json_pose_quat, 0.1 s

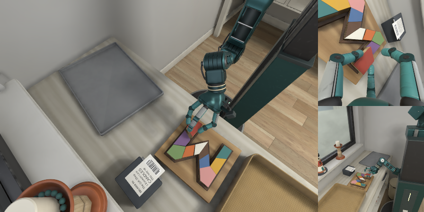R 63 445 87, 10 74 -67, 92 19 35, 49, tips 0 -31 152, 33 19 152, -26 15 152. Base. Camera 48 712 677, 26 -40 -88, -84 -55 0
{"arm": {"position": [0.063, 0.445, 0.087], "rotation": [0.185, -0.522, -0.749, -0.365], "gripper": 0.049, "thumb": [0.000, -0.031, 0.152], "index": [0.033, 0.019, 0.152], "middle": [-0.026, 0.015, 0.152]}, "base": [0.000, 0.000, 0.000]}

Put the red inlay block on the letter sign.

{"arm": {"position": [0.062, 0.446, 0.085], "rotation": [0.178, -0.524, -0.751, -0.359], "gripper": 0.035, "thumb": [0.000, -0.026, 0.151], "index": [0.033, 0.019, 0.153], "middle": [-0.022, 0.012, 0.151]}}
